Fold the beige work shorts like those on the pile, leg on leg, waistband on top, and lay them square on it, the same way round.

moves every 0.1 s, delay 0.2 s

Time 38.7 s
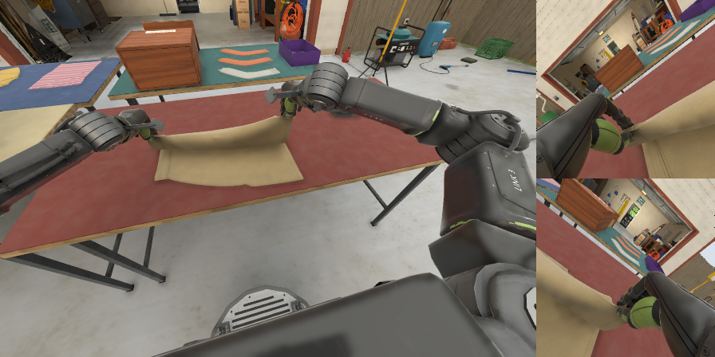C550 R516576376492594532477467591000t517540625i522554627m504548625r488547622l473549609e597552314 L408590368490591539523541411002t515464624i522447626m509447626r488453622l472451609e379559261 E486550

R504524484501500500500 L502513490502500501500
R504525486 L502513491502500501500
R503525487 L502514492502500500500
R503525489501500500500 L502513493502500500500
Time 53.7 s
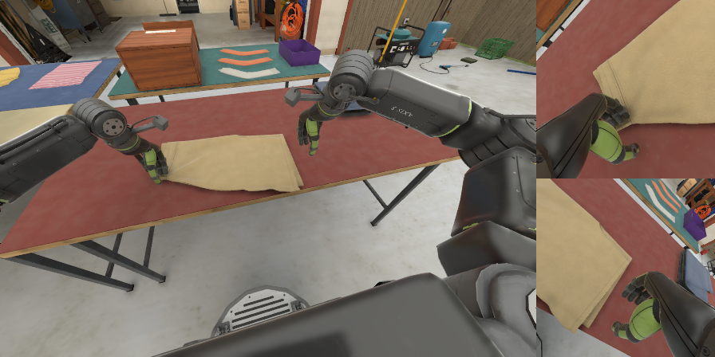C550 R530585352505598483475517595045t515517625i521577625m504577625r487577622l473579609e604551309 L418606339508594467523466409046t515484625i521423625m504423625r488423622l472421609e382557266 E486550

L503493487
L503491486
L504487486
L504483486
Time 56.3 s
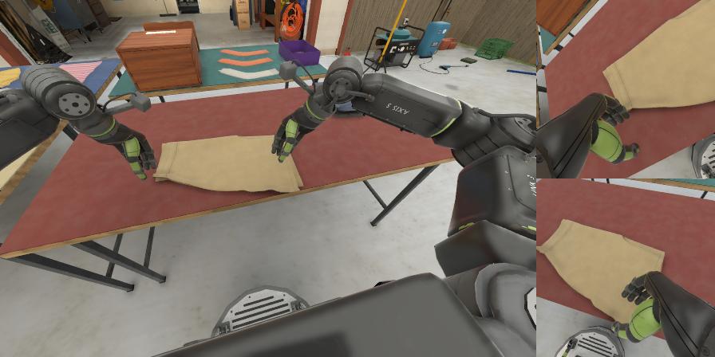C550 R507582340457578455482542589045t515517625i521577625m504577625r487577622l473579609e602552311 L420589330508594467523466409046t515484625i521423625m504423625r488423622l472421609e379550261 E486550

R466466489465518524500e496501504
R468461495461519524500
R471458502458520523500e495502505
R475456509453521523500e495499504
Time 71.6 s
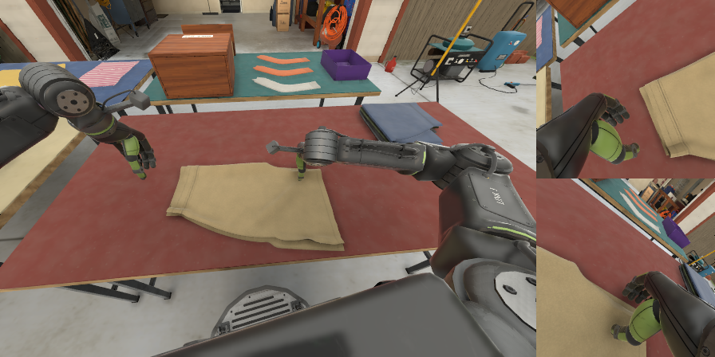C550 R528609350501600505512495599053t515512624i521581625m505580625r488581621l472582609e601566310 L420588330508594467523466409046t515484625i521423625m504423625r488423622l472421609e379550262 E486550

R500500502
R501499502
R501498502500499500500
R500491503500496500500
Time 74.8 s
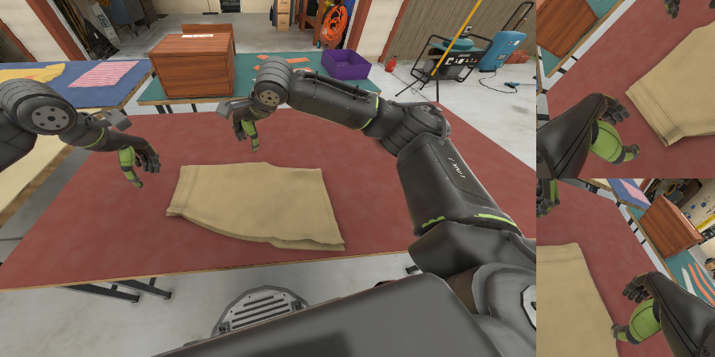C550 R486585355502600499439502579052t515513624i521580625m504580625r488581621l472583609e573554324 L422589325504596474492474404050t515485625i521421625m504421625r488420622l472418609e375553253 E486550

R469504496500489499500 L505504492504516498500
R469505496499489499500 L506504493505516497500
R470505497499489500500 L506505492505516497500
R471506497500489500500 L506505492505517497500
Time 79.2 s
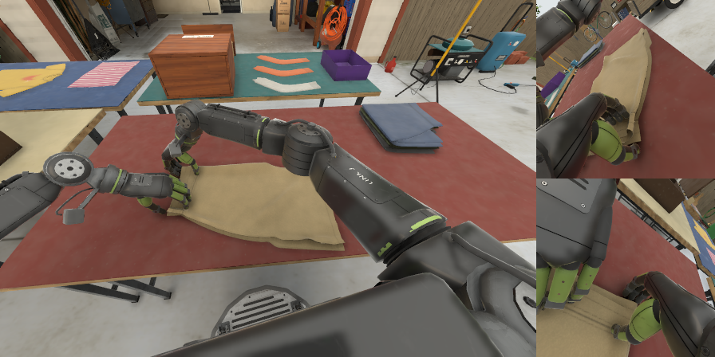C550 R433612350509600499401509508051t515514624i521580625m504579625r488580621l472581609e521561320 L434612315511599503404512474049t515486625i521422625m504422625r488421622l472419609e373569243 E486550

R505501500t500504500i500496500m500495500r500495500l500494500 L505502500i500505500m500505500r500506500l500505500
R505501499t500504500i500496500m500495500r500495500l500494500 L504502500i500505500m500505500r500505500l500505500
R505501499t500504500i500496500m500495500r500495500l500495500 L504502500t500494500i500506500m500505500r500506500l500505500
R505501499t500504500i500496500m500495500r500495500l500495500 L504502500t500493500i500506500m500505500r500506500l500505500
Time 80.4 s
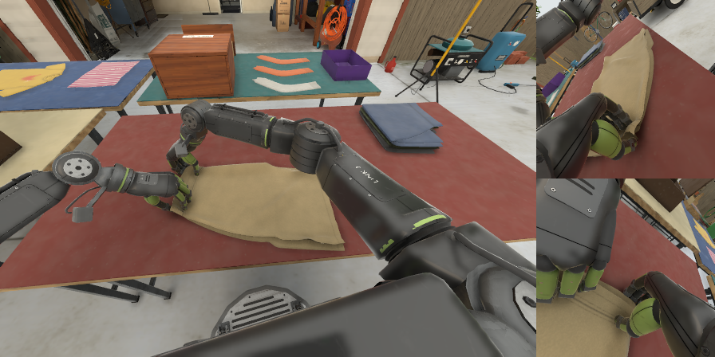C550 R437612350509600499401509508021t515528625i521567625m504561626r488562622l472560609e525561321 L438612316512599504404512474018t514473625i521442626m504439626r488443622l472439609e374569245 E486550

R506501500t500507499i500493499m500493499r500494500l500495500 L503502499t501493500i500507499m500505500r500506500l501505500
R505501500t500507500r500494499l500495500 L503502500i500507498m500506499l501505500
Rt500508499i500493499m500494499r500493499l500496500 L503502499t501497499m500506499r500503500l500505500
R503502500t500508499m500493499r500494499 Li499503499m500506499l500504500
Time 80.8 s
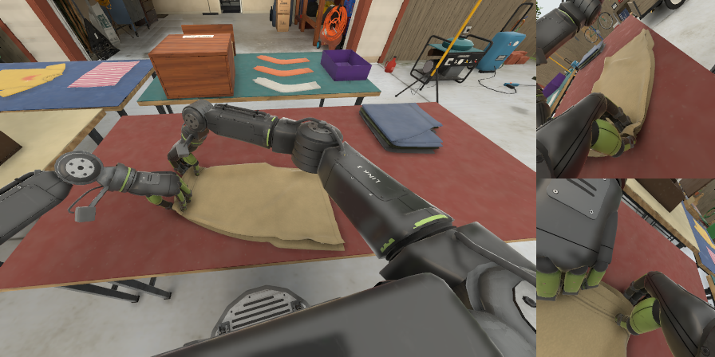C550 R438612350509600499401509508013t515531625i521562626m504556626r487556622l472553609e527561322 L439612316512599504404513474009t514470625i521447626m504444626r487450622l472445609e374570245 E486550

Rt500503499i500495500m500498499r500495500 Li499501500m501506500
Ri500495500 Lt502486497i499505498m501503498
Ri500494500 Lt504469490i498514494m501507496
Ri500493499 Lt507456479i498522489m501511493
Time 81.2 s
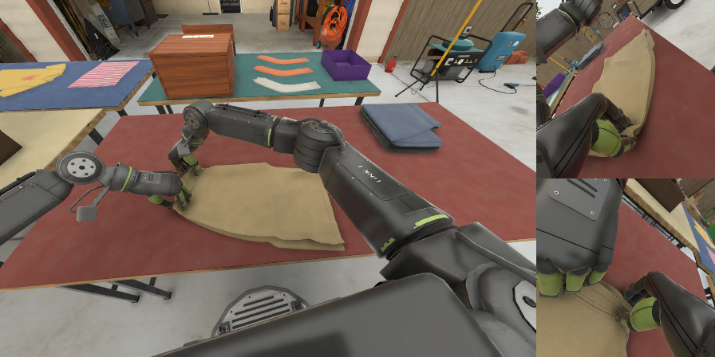C550 R438612350509600499401509508007t515534626i521557626m504553627r487549622l472549609e527561322 L440612316512599504404513474008t513471625i521449626m503448626r487452622l472451609e374570246 E486550

Ri500492498 Lt508454475i498525487m501513493
Rt500512497m500497499 Lt509455475i500527487m501514493
Rt502528489i499485494m500493496 Li498527486
Rt505542479i498478489m501489494 Lt508455475m501515492
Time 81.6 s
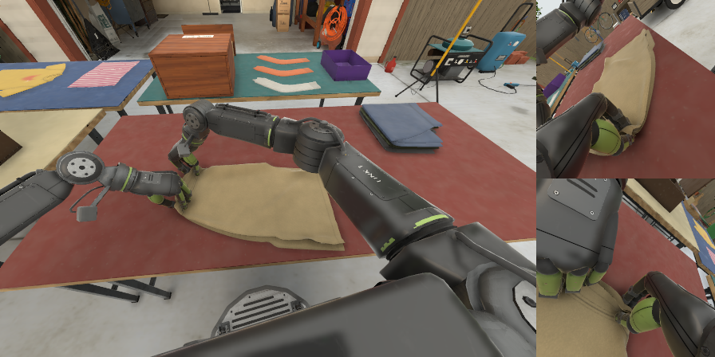C550 R438612350509600499401509508006t516532625i521553626m504554626r487548622l472549609e527561322 L440612316512599504404513474003t512466624i520448626m503448626r487452622l472451609e374570246 E486550

Rt505544474i496475486m501488493
R503501500t505542475i496475487 L500502498
R503497500m501488494 L500498498t508454474i497527485m502515492
R503491500i497474487 L501493499
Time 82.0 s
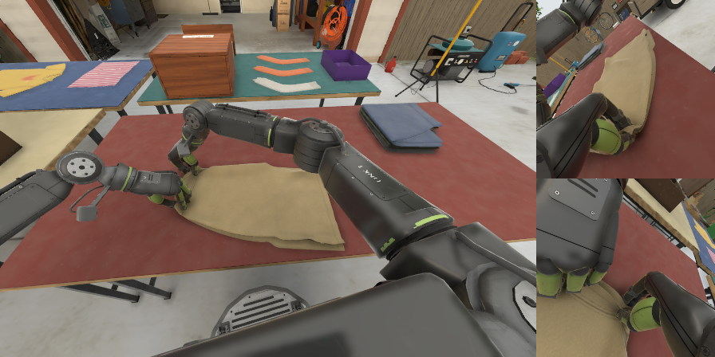C550 R438612349509600499401509508000t516538624i521553626m504552625r487548622l472549609e527561322 L440612316512599504404513474002t513466625i521449626m503448626r487452622l472451609e374570246 E486550

R503485500m501487494 L502486499499500501500
R504480500500500501500 L504481498
R505476499500500502500i497473486 L505476498
R507473500501500502500m496488494e508485504 L507473499500500501500
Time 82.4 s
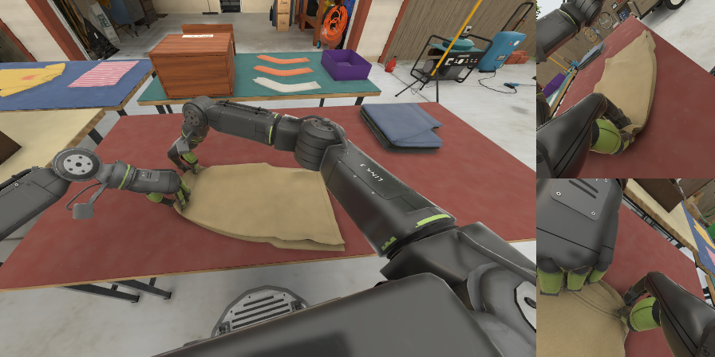C550 R439609349509600499401510508000t517539624i522554626m508552625r487548622l472549609e528560322 L440609316512599503404512474002t513465624i521448626m504448626r487452622l472451609e374569246 E486550

R509471500501500502500 L509470500e502487511
R511469500500500502500 L511468500500500502500e501485510
R513469500500500502500t505541475i497472486m501488493 L513469499
R515471500500500502500 L515471499499500501500
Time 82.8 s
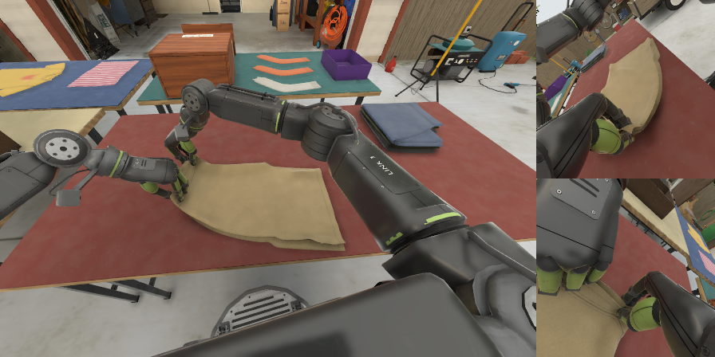C550 R441598350507600500401507508000t517539624i521554626m504551625r487548622l472549609e532554324 L442598316511599503404511474002t513465624i521448626m504448626r487452622l472451609e374565249 E486550

R517472500500500502500m503489494 L517471500499500501500
R519473500500500502500t505541476 L518472500
R519476500 L519475500500500502500
R518478500500500501500m499488494 L519478500
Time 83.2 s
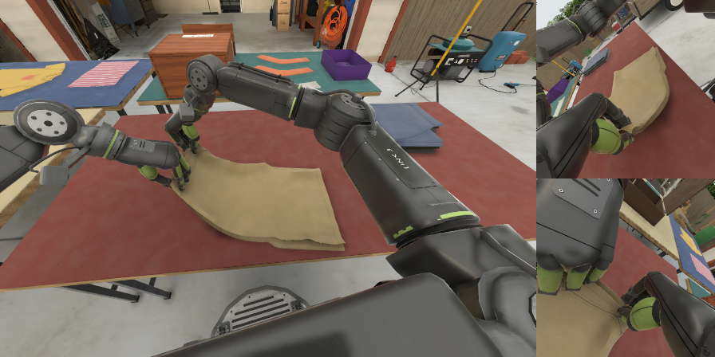C550 R447586350504600500400504508000t517540624i522554627m503550624r487547622l472549609e539549325 L448586316509600502404509474002t513465624i521448626m504448626r487452622l472451609e376559254 E486550

R516482500500500501500 L517482500499500501500
R514486500 L514485500
R509492500500500501500 L508491500
hold
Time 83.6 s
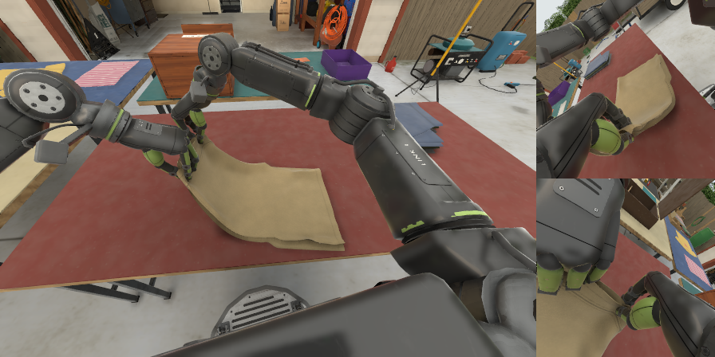C550 R454577350502600500400501508000t520541624i522555627m508551625r487547622l472549609e545546326 L455577316507600502404507474002t513465624i521448626m504448626r487452622l472451609e379555261 E486550

L501499499
hold
hold
hold
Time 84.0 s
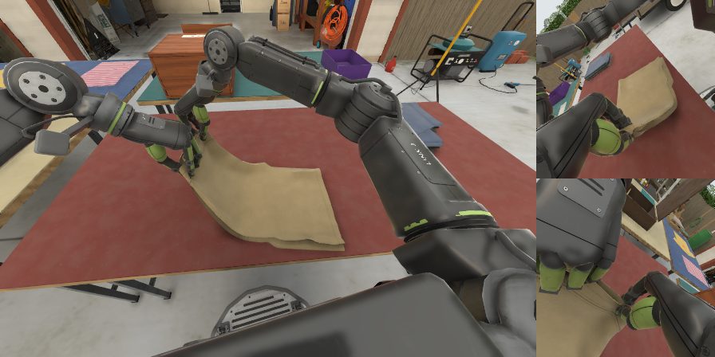C550 R456575350501600500400501508000t520541624i522555627m508551625r487547622l472549609e548545326 L457575317507600501404507474002t513465624i521448626m504448626r487452622l472451609e380554263 E486550

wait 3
R507494499 L506494499500500501500
R513488499500500501500 L513488500
R519483500 L520483500500500501500
R523481501500500502500e519493500 L524480500500500502500e513484516
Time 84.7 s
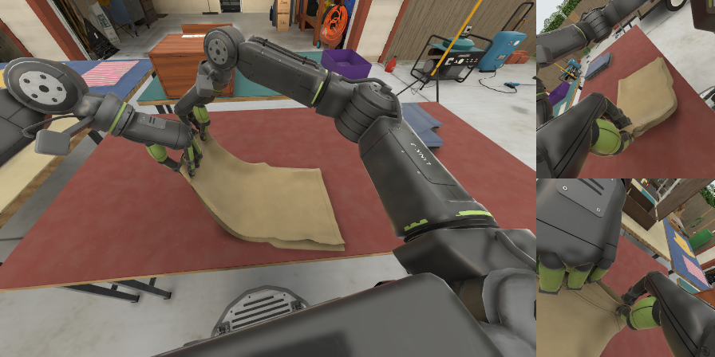C550 R456575350501600500400501508000t520541624i522555627m508551625r487547622l472549609e548545326 L457574316506600501404507474002t513465624i521448626m504448626r487452622l472451609e381554264 E486550

R527479501500500502500e524492499 L527479500e516482518
R530479501500500502500 L530479501500500501500e519482521
R531482501500500502500 L531481501499500501500
R532484501500500502500 L532483501499500502500
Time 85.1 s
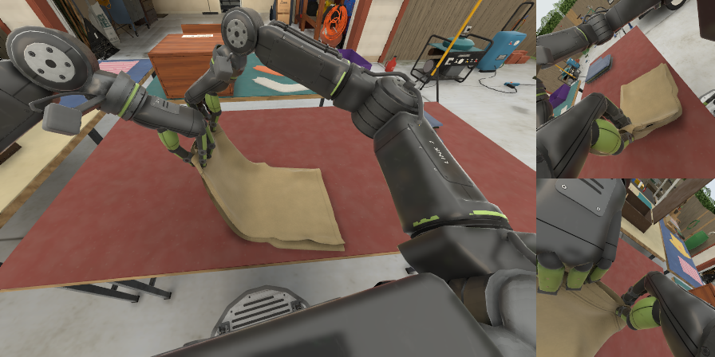C550 R465567351498600501400498508000t520541624i522555627m508551625r487547622l472549609e557542326 L467567317504600501404505474002t513465624i521448626m504448626r487452622l472451609e386548271 E486550

R533485501500500502500 L534486501
R534487501500500502500 L535488500500500501500
R535491500500500502500 L535490500500500501500
R535493501500500502500e529502492 L535493501500500501500
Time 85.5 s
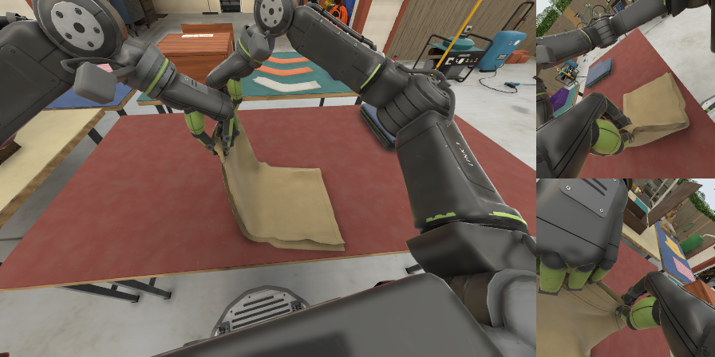C550 R478560352495600501400495508000t520541624i522555627m508551625r487547622l472549609e568542325 L480559318502600500404502474002t513465624i521449626m504448626r487452622l472451609e395541280 E486550

R535496501500500503500e531504490 L535496501500500501500
R535499501500500503500 L535499501500500501500
R535504501500500503500 L535503501500500502500
R534506501500500503500 L534506501
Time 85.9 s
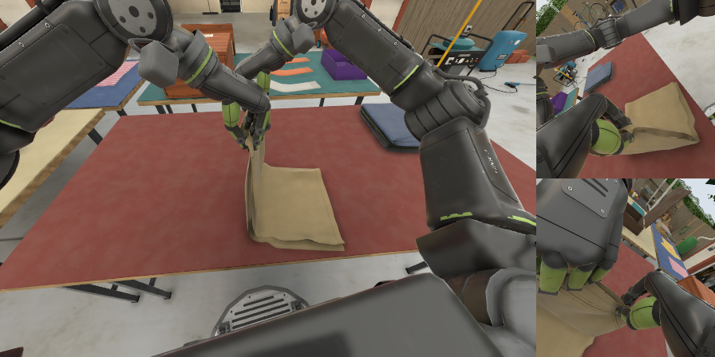C550 R493558352491600501401491508000t520541624i522555627m508551625r487547622l472549609e581543321 L495557319500600500403500474002t513465624i521449626m504448626r487452622l472451609e406536287 E486550

R533509501500500504500 L533510500500500501500e526495510
R531511501500500504500 L532512500500500501500
R530513501500500503500 L531513500
R529515500500500503500 L529515500500500501500
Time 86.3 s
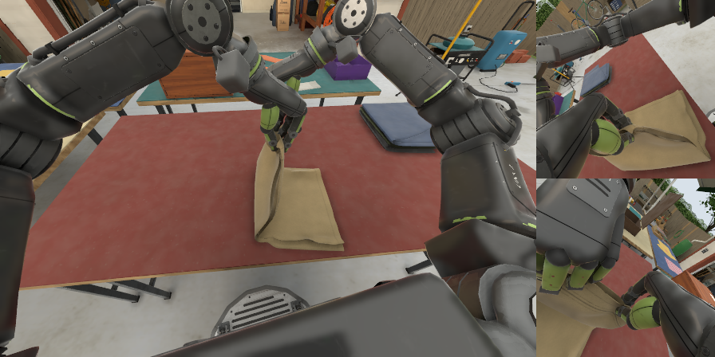C550 R508561353486599501401485508000t520541624i522555627m508551625r487547622l472549609e593549315 L510560319498600499403498474002t513465624i521449626m504448626r487452622l472451609e418534293 E486550

R528517500501500504500 L527517501
R527518501501500504500 L527519501500500501500
R524519501500500504500 L524520500500500501500e522496503
R521519500500500504500e516506483 L521519500500499501500e519487500
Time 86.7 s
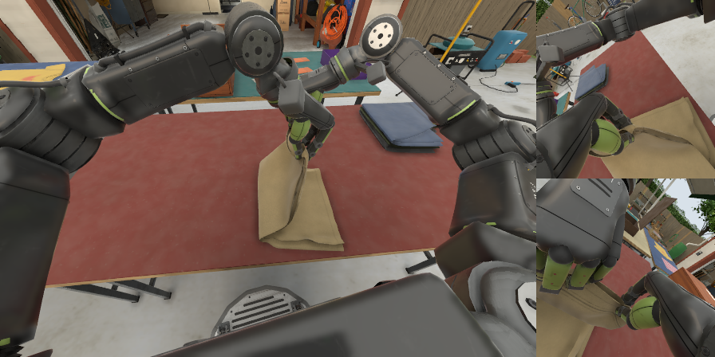C550 R519567353481598502402481508000t520541624i522555627m508551625r487547622l472549609e604555308 L521566320496600499403496474002t513465624i521449626m504448626r487452622l472451609e429535296 E486550

R518518499500500503500 L517517500500499501500e516488499
R515517500500500502500 L516517499e517497501
R512516500500500502500 L513515499500500501500e515503502
R510512500500500502500 L509512500e512505502
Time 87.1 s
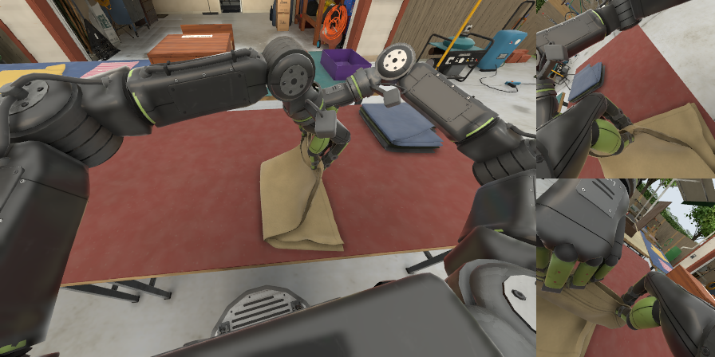C550 R530576354475597502404474508000t520541624i522555627m508551625r487547622l472549609e611558301 L532576321494600498404494474002t513465624i521449626m504448626r487452622l472451609e438532297 E486550

R506506499 L505507500
R501501499
L499498498
hold
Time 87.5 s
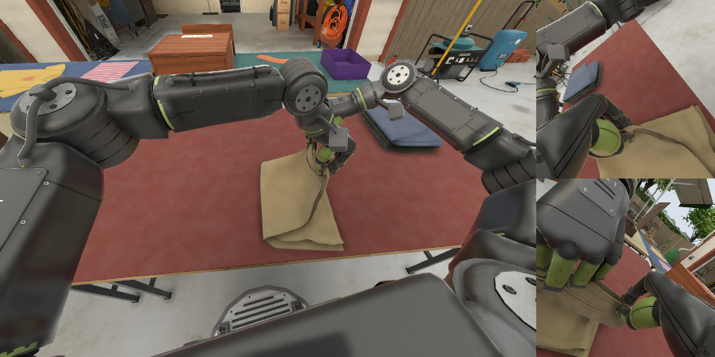C550 R534582354472596502404472508000t520541624i522555627m508551625r487547622l472549609e614560297 L536581321493600498404493474002t513465624i521449626m504448626r487452622l472451609e442533298 E486550

hold
hold
R499498499 L499499499
R498498498 L498499498
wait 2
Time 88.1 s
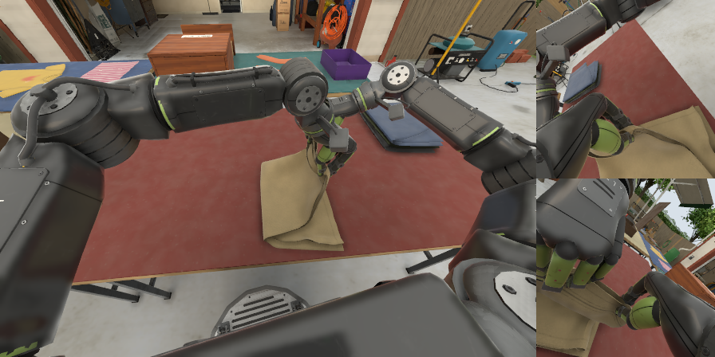C550 R534582354472596502404472508000t520541624i522555627m508551625r487547622l472549609e614560297 L536581321493600498404493474002t513465624i521449626m504448626r487452622l472451609e442533298 E486550

hold
R503504499500500501500 L503504499
R507510500501500502500 L507511499
R510516500501500503500 L510517500500500501500
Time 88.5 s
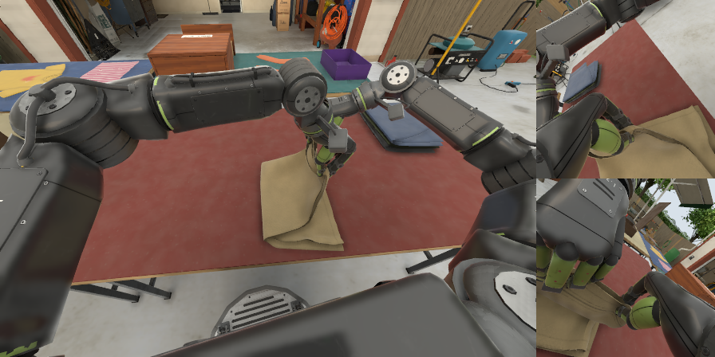C550 R534582354472596502404472508000t520541624i522555627m508551625r487547622l472549609e614560297 L536581321493600498404493474002t513465624i521449626m504448626r487452622l472451609e442533298 E486550

R510519499500500503500 L510519500
R510521500500500503500 L510521499500500501500
R509521499500500503500 L508522499500500501500
R507520499 L507520499500500501500
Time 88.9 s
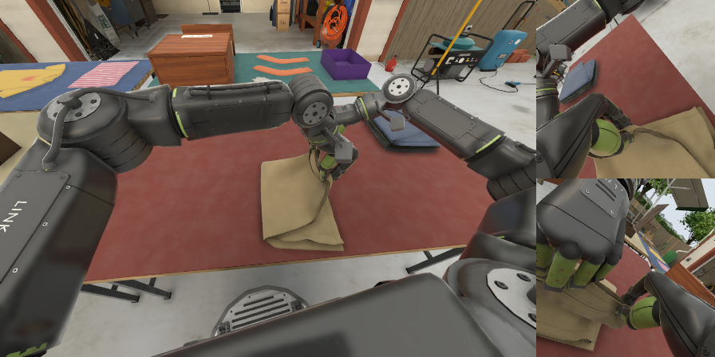C550 R538588354469595503405469508000t520541624i522555627m508551625r487547622l472549609e616562294 L540588321492600498404492474002t513465624i521449626m504448626r487452622l472451609e446537299 E486550

R506518499500500502500 L505518500500500501500
R504517499500500502500 L504517499e509518502
R503515499501500502500 L503515499
R502511499501500502500 L502512499500500500500
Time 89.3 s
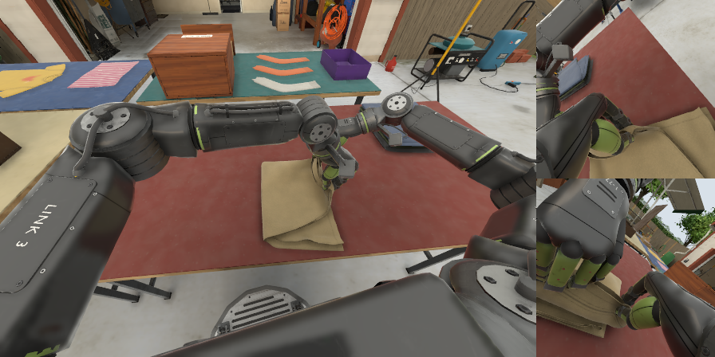C550 R541597355465594503407465508000t520541624i522555627m508551625r487547622l472549609e617564291 L543597321491600498404490474002t513465624i521449626m504448626r487452622l472451609e450541299 E486550

R501508499 L501508499
L500503499
R499500499 L499500499
hold
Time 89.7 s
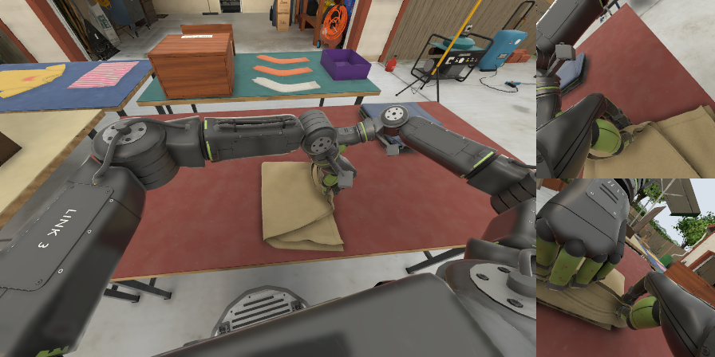C550 R542603355463593503408463507000t520541624i522555627m508551625r487547622l472549609e618566290 L545603321490600497404490474002t513465624i521449626m504448626r487452622l472451609e451547300 E486550

hold
R500499500500500497500t501538477i497472487 L500500499500500499500t508456476i497527486
R501500500499500495500t499525487i498485494m496497497r499508501l498507502 L501501499501500497500t505469486i498514493m500505496r499492501l498492502
R502500500499501494500t496494499i500507499m496515500r499521502l497520502 L502501498501500496500t502498498i500488501m500484500r499479502l497481502
R502500499500501493500t495472501i500524499m498529501r499528501l501527501 L502501498501500495500t502522501i501474500m500470501r500473500l500469500
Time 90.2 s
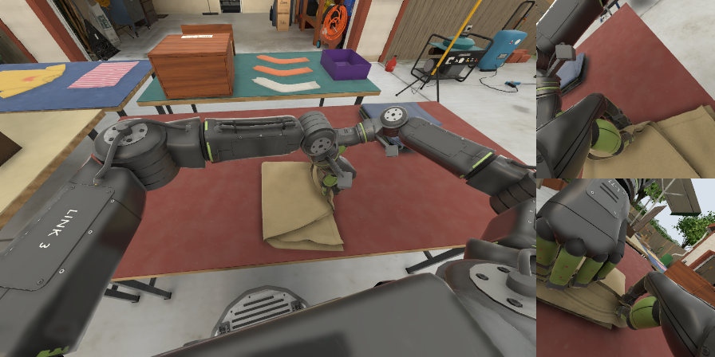C550 R542604355464593503407464507000t520541624i522555627m508551625r487547622l472549609e618566290 L545603321491600497404491474002t513465624i521449626m504448626r487452622l472451609e451547300 E486550

R502500499500500493500t496468501i499526498m499525500r500525499l501523499 L502501499501500495500t503528501i503476499m501476499r500474499
R502500499499500493500t498474500m500518499r502514498 L502501500502500495500t501525500i502479498m500484498r501486498e496511501
R501500499499500493500t500491500i500507499m499507500r501508498l501509498 L502501499502500496500t500509499i500491499m500495498r501493499l501493499
R501500499500500493500t500499500e498495504 L502501499501500496500t500501500i500497500m500498500e497514500
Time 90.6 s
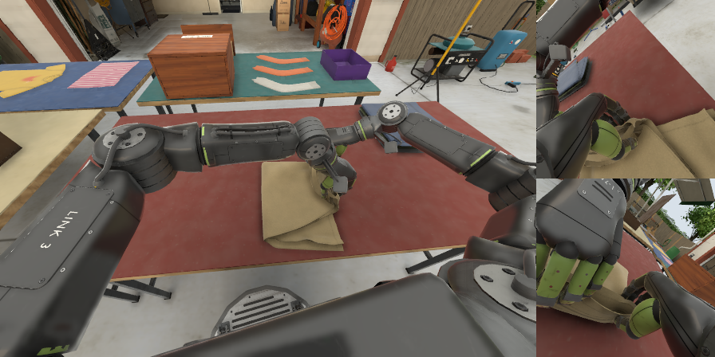C550 R544604355472596503404472508029t516526624i522570627m505571626r486571624l471572611e617565291 L546604321497600499403497474030t515474625i520431627m504427627r487429623l470426611e449550300 E486550

R502500499500500493500r500502500 L502500499501500495500e497512500
R502500500500500493500m500499500 L501501499501500495500
R501501499499500494500 L501501499502500496500t500499500
R502500499500500494500 L503501499502500496500
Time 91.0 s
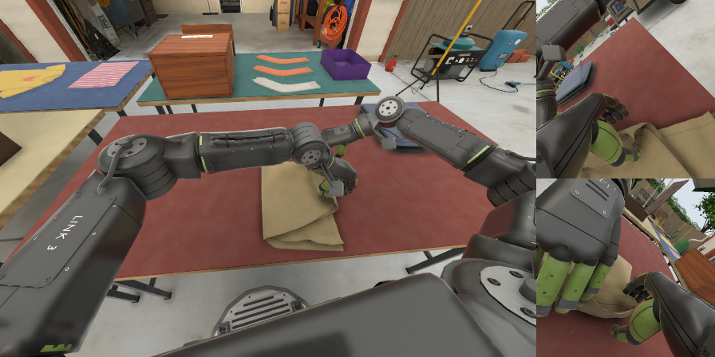C550 R545605355483599502402483509056t515511624i521582625m504583626r487582621l472584609e616563293 L548605321504600501404505474056t515489625i521418625m504418625r488418622l472415610e447555300 E486550

R506500499500500493500 L506501499501500496500
R510499500500500493500 L509500499500500497500
R511499500499500494500 L511499499501500497500
R512499500499500494500 L512499499501500497500
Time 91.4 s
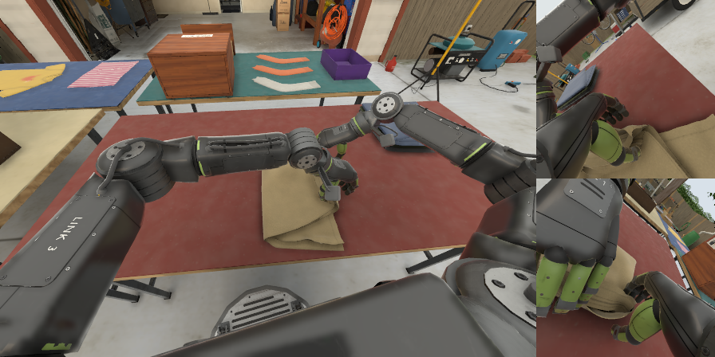C550 R547605355491600501401491509056t515512624i521582625m504582626r487582622l472585609e616563294 L549605321510599503404510474056t515489625i521418625m504418625r488418622l472415610e446556300 E486550

R511499500500500494500 L511500500501500497500
R511499500500500494500 L511500499501500497500
R511499500500500494500 L512500499501500497500
R512499500499500494500 L511500499501500497500
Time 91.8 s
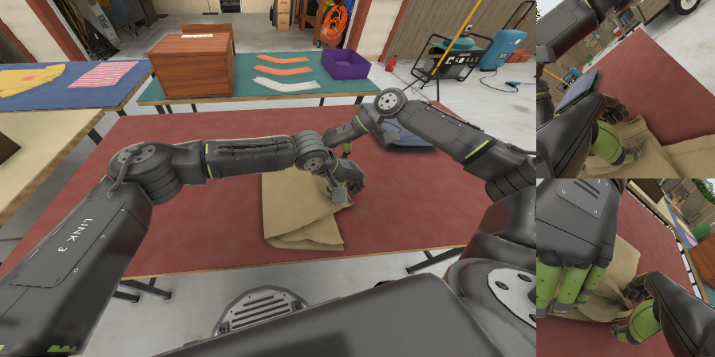C550 R553605355501600500400501509056t515512624i521582625m504582626r487582622l472585609e615562295 L555605322514599504405515474056t515489625i521418625m504418625r488418622l472415610e449558300 E486550

R512499500499500494500 L511499499501500497500
R510499499500500494500 L511498499501500497500
R509495499 L509495499
R509490500 L507491499
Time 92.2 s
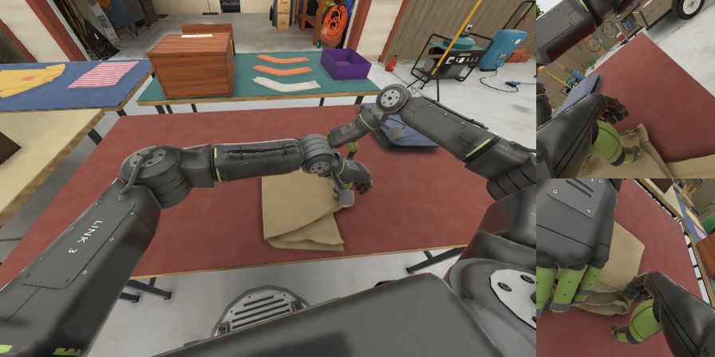C550 R558606356510599499401510509055t515512624i521582625m504582626r487582622l472585609e615561295 L560606322518598505405519475055t515488625i521418625m504418625r488418622l472415610e453560299 E486550

R507483500500500501500e502494498 L505484499
R505478500500500502500e502493498 L502477499
R501471500500500502500e500492501 L498470498e499478501
R496466499500500502500 L495466497e496476502
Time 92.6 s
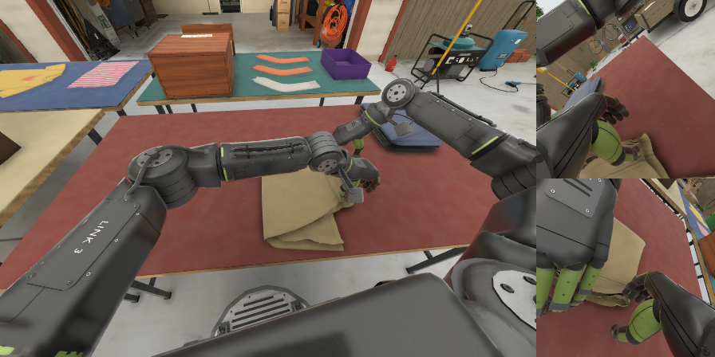C550 R562602356513599499401513509055t515512624i521582625m504582626r487582622l472585609e616559294 L564603322520598505405520475055t515488625i521418625m504418625r488418622l472415610e456559299 E486550

R492465499500500502500e498495503 L492465497e495479501
R491470499e496494506 L491470497e493479500
R494481499 L494481498e495484499
hold
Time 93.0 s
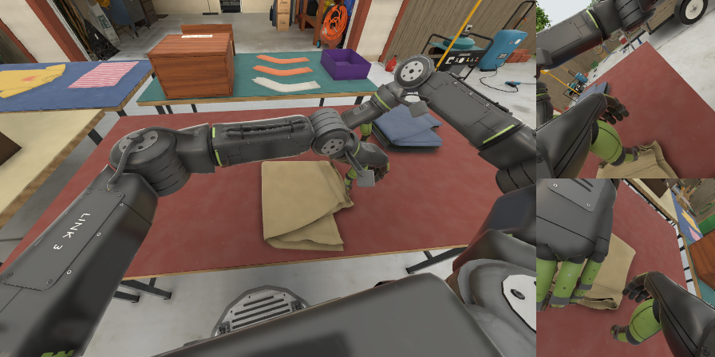C550 R562589356509600499401509509055t515512624i521582625m504582626r487582622l472585609e615556295 L562589321520598505405521475055t515488625i521418625m504418625r488418622l472415610e454550300 E486550

R500499499500500500500
hold
R499498499e501497499 L499498499e501500500
R499494498e501493499 L498494499e500495500
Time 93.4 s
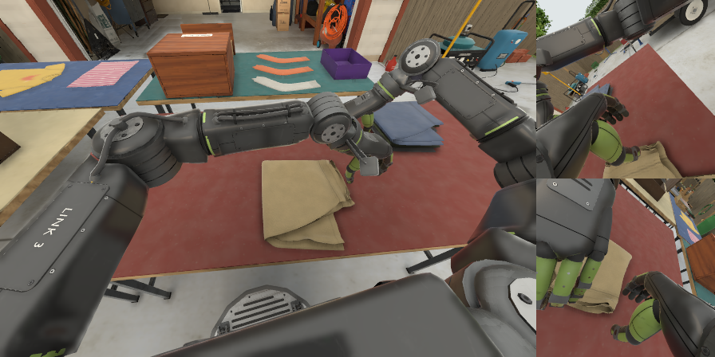C550 R560584356509600499401509509055t515512624i521582625m504582626r487582622l472585609e614555297 L561584321520598505405520475055t515488625i521418625m504418625r488418622l472415610e453545299 E486550

R499486499e501487499 L499486499e501488500
R499479499e500482500 L499479499e502482500
R499473499e500478500 L499474498e502478500
R500472498e500477500 L499472498e502476500
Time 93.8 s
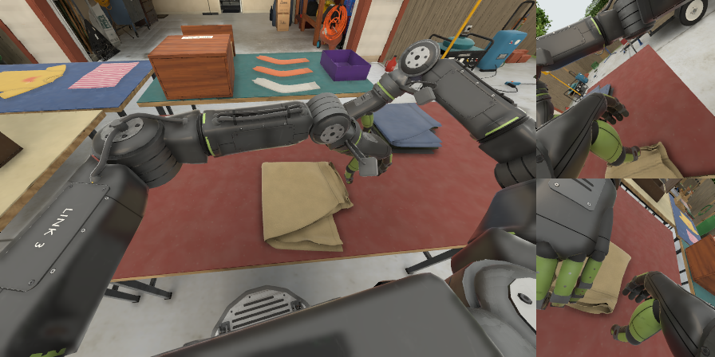C550 R560585356509600499401509509055t515512624i521582625m504582626r487582622l472585609e615555297 L561585321520598505405520475055t515488625i521418625m504418625r488418622l472415610e453545299 E486550

R499474499e500477500 L500474499e502477500
R499481499e501479499 L500480499e502479500
R499489499e501485498 L499489499e501486500
Le501495500
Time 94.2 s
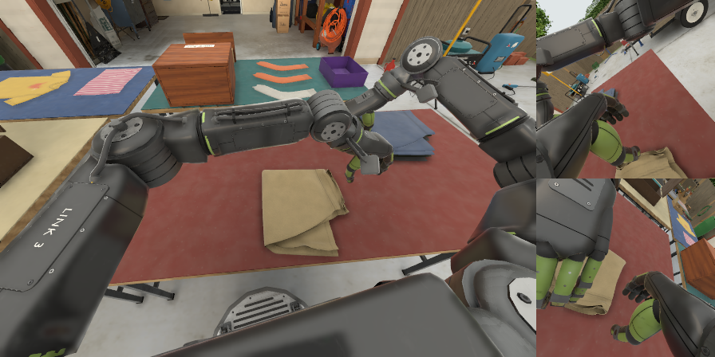C550 R560583356509600499401509509055t515512624i521582625m504582626r487582622l472585609e614555297 L561583321520598505405520475055t515488625i521418625m504418625r488418622l472415610e453545299 E486550

hold
hold
L500497498
Rt500501500i500499500m500498500r500499500l500498500 Lt500499500i500501500m500501500r500501500
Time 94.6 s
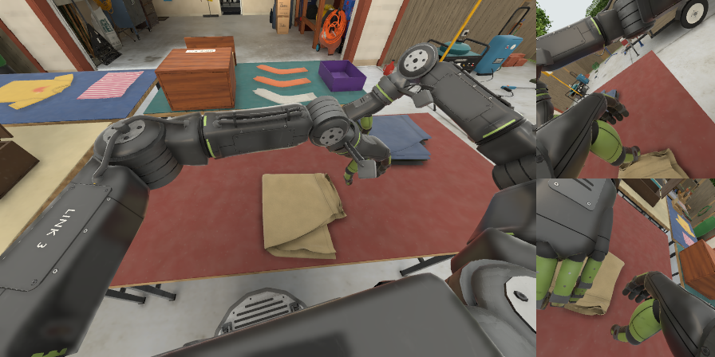C550 R560586356509600499401509509055t515512624i521582625m504582626r487582622l472585609e615556296 L561586321520598505405520475055t515488625i521418625m504418625r488418622l472415610e453546299 E486550

R493499499500501500500t500504500i500498500m500499500r500497500l500497500 L493499496t500496500i500502500r500502500l500503500
R483500500500503500500t501512499i500494500m500497499 L484500493t501488499i500506500m500503500
R475501500500505500500t500506500i500497500 L476501491501499500500t500495500i500503500m500502500
R470501500500507499500t500498500i499500500m500499500 L471502488t500502500i500501500
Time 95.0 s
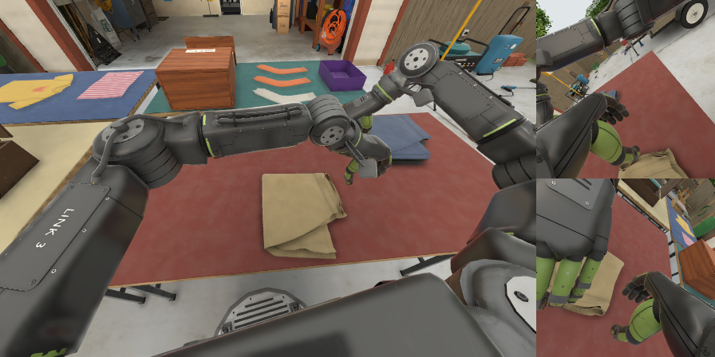C550 R559585356509600499401509509053t515513624i521581625m504581626r487581622l472583609e614556297 L560585321520598505405520475054t515487625i521419625m504418625r488419622l472416610e452546300 E486550

R468502500500508499500i500502500 L469503487501500500500i500498500
R467504500500508499500e490500511 L469504486
R466505501500509500500e489501511 L468506486501500500500
R465506501500509500500e487501513 L467507486501500501500
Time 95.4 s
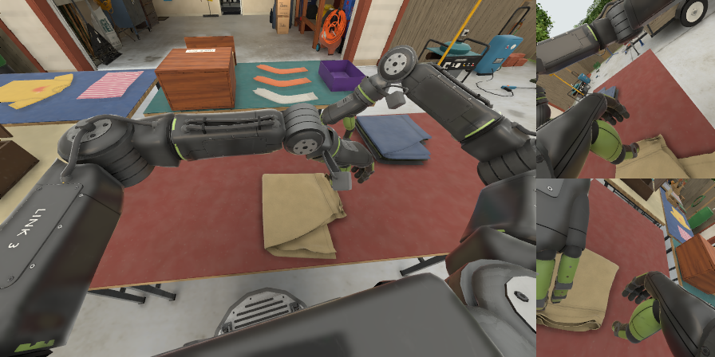C550 R548587357510600498402510519048t515516624i521579625m504579625r487580622l472582609e611557301 L549587317520598507406521474048t515484624i521422625m504420625r488420622l472418610e440546299 E486550

R464508500500510499500 L467508486501500501500
R465510500500510499500 L467510485501500501500e469504492
R466510500500510499500 L468511485502500500500e471504491
R467513500500511499500 L469513486e471506489
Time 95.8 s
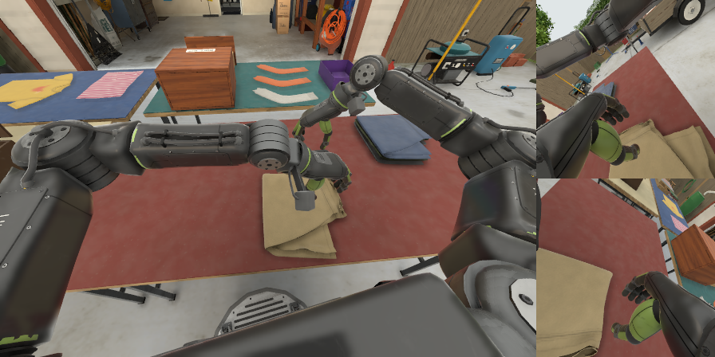C550 R533590358510599496406511532050t515514624i521579625m504579625r487580622l472582609e605557307 L535590311519598508406521474050t515485624i521421625m504420625r488420622l472418610e426547297 E486550

R468514499500511499500 L471515487501500501500
R471516498500511499500 L472517488501500501500
R473514499501511500500 L475515489
R475518499500510500500 L477518489501500501500
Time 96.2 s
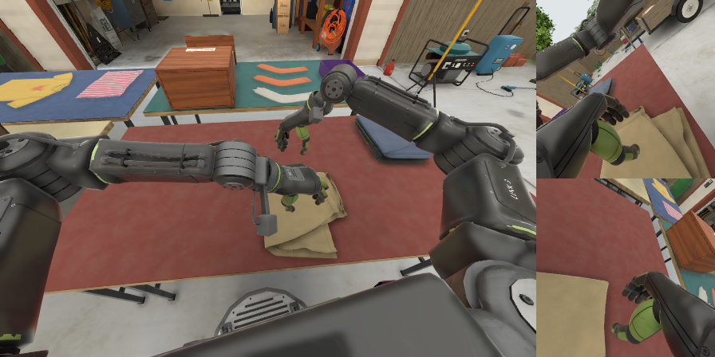C550 R519595358511599493412513546050t515514624i521579625m504579625r487580622l472582609e598558312 L522595306519598511406521475050t515485624i521421625m504420625r488420622l472418610e413549293 E486550

R478518499500510499500 L480519490502500501500
R481519499500510499500 L482520491
R483519499500510500500 L484520491
R485519499500509500500 L486519492501500501500
